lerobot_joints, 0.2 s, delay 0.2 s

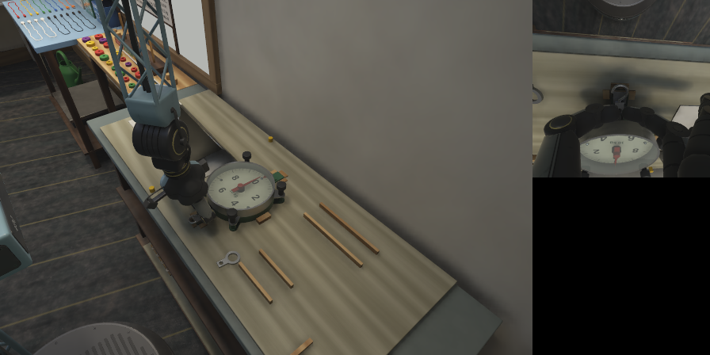R joints -4 42 -9 140 -36 -17 -56, 509 -13 45, 21 7 -98, -1 100 7, 3, tips 0 -15 158, 30 125 157, 0 11 160, -30 124 157. Torso joints 633. Camera 268 -573 722, 46 56 -69, 78 -63 1
{"j1.pos": -3.9, "j2.pos": 42.0, "j3.pos": -9.0, "j4.pos": 140.3, "j5.pos": -36.4, "j6.pos": -17.4, "j7.pos": -56.0, "grip.pos": 2, "thumb_x.pos": 0.0, "thumb_y.pos": -14.6, "thumb_z.pos": 157.7, "index_x.pos": 30.3, "index_y.pos": 124.5, "index_z.pos": 157.0, "middle_x.pos": 0.0, "middle_y.pos": 11.4, "middle_z.pos": 160.1, "ring_x.pos": -30.3, "ring_y.pos": 124.5, "ring_z.pos": 156.7, "t1.pos": 632.6}

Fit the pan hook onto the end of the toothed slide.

{"j1.pos": -6.0, "j2.pos": 42.4, "j3.pos": -11.2, "j4.pos": 141.4, "j5.pos": -34.5, "j6.pos": -21.3, "j7.pos": -56.6, "grip.pos": 0, "thumb_x.pos": 0.0, "thumb_y.pos": -9.1, "thumb_z.pos": 157.8, "index_x.pos": 30.3, "index_y.pos": 124.1, "index_z.pos": 157.5, "middle_x.pos": 0.0, "middle_y.pos": 6.4, "middle_z.pos": 160.1, "ring_x.pos": -30.3, "ring_y.pos": 124.5, "ring_z.pos": 156.6, "t1.pos": 632.3}
